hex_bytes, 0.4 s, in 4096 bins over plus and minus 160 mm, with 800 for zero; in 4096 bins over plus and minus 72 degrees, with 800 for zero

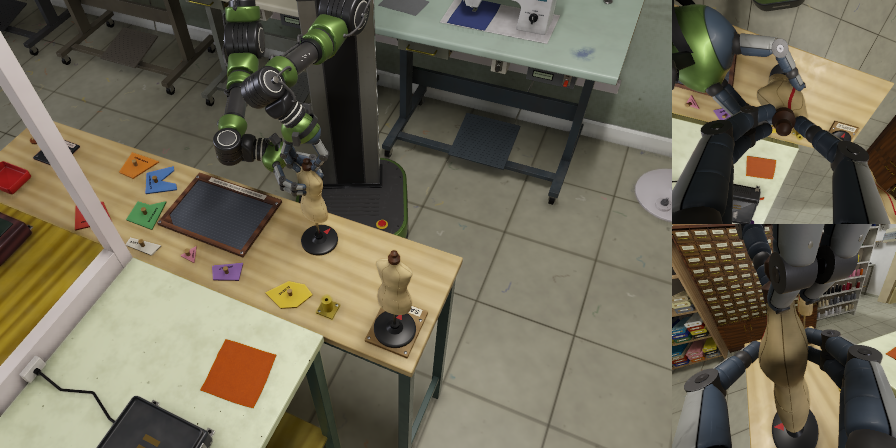R -154 1098 1030, 71 17 -68, -69 1 -72, 43, tips 0 -32 145, 12 28 146, -12 28 146. L -154 1033 1023, 0 100 1, 97 0 -25, 21, tips 0 19 146, 12 -17 147, -12 -20 146. Base. Camera 1338, -6 78 63, 100 8 0

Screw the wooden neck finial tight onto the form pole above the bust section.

8027FA800800800800C7880080080080080080080080080080E8007FE7FF801D3DFFF8006EB7648008F37928008DB7A3800800800
